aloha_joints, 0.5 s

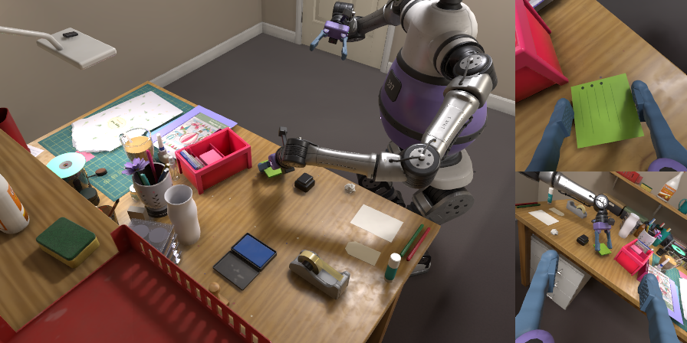R joints 28 48 -23 142 -109 52 -8, 386 -84 264, 42 86 -28, 91 -39 18, 100. L joints 59 45 -61 73 -77 61 -57, 614 237 47, 23 -64 -73, -94 -33 0, 74. Torso joints 158. Camera 717 1225 941, -4 -73 -68, -100 8 -4
[1.022, 0.782, -1.070, 1.278, -1.350, 1.072, -0.994, 0.74, 0.489, 0.829, -0.404, 2.484, -1.900, 0.904, -0.143, 1.00, 0.158]

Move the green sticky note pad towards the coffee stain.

[1.063, 0.773, -1.009, 0.950, -1.252, 1.242, -1.289, 0.64, 0.489, 0.829, -0.404, 2.484, -1.901, 0.904, -0.142, 1.00, 0.158]
